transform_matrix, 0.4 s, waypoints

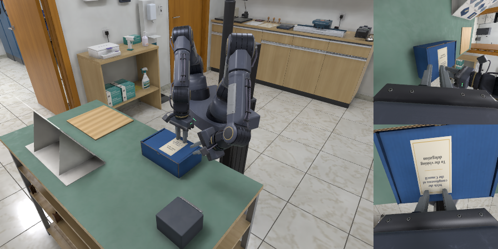R 332 229 96, 0 0 -100, 39 -92 0, 31. L 358 415 172, 30 -70 -64, 12 -64 76, 16. Base. Camera 723 1102 770, -37 -77 -53, -90 43 0
right matrix: 0.920 0.392 0.000 0.332 0.392 -0.920 0.001 0.229 0.000 -0.001 -1.000 0.096; gripper: 0.031
left matrix: 0.945 0.123 0.303 0.358 0.309 -0.640 -0.704 0.415 0.107 0.758 -0.643 0.172; gripper: 0.016
base: 0.000 0.000 0.000

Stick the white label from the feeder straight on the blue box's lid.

right matrix: 0.920 0.392 -0.002 0.335 0.392 -0.920 0.001 0.230 -0.002 -0.002 -1.000 0.103; gripper: 0.030
left matrix: 0.945 0.124 0.303 0.359 0.309 -0.640 -0.704 0.415 0.106 0.759 -0.643 0.172
